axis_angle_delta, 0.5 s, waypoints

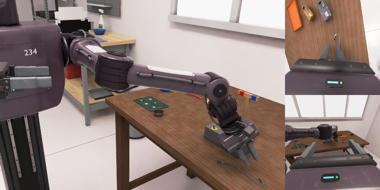R 367 -5 377, 29 95 -7, 95 -29 10, 110. L 617 523 66, 40 36 -85, -34 -80 -50, 24. Camera 916 -171 555, -72 58 -38, 63 78 2

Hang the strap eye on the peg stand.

right position: 0.0 0.0 0.0
left position: -2.5 -0.1 -0.2; rotation: 0.33 0.29 -0.90 39.9
